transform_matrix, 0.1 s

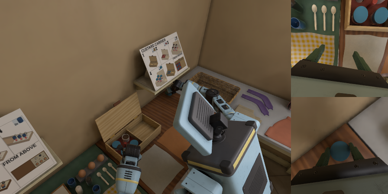R 753 -505 40, 51 -27 -82, -44 -90 2, 59. L 446 316 149, 21 -4 -98, -18 -98 0, 91. Base. Camera 15 663 1141, 51 -57 -65, -75 -67 0
right matrix: 0.737 -0.438 0.514 0.753 -0.348 -0.899 -0.267 -0.505 0.579 0.018 -0.815 0.040; gripper: 0.059
left matrix: 0.961 -0.175 0.214 0.446 -0.171 -0.984 -0.041 0.316 0.218 0.003 -0.976 0.149; gripper: 0.091
base: 0.000 0.000 0.000

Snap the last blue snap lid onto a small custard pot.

right matrix: 0.752 -0.399 0.525 0.730 -0.322 -0.917 -0.234 -0.485 0.575 0.007 -0.818 0.051; gripper: 0.049
left matrix: 0.961 -0.175 0.214 0.446 -0.170 -0.985 -0.041 0.316 0.218 0.003 -0.976 0.149
